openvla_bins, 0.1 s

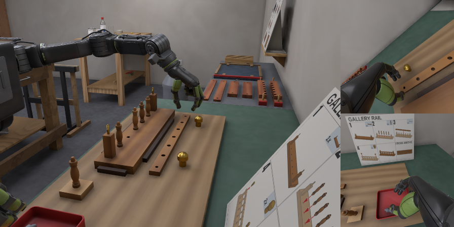R -234 120 394, 23 58 78, 73 43 -53, 34, tips 15 22 124, 23 71 126, 6 71 125, -10 40 66, -21 39 59. L 55 -27 953, 0 93 36, -97 -9 24, 36, tips 15 -21 124, 24 -72 125, 7 -73 125, -10 -40 66, -21 -39 60. Base. Camera 1243, 0 -93 -36

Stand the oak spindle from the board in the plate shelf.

130 121 137 119 119 127 80 129 131 127 128 126 127 128 125 127 128 129 127 128 129 128 128 128 128 128 128 128 97 128 128 128 128 128 128 128 128 128 128 128 128 128 128 128 128 128 128
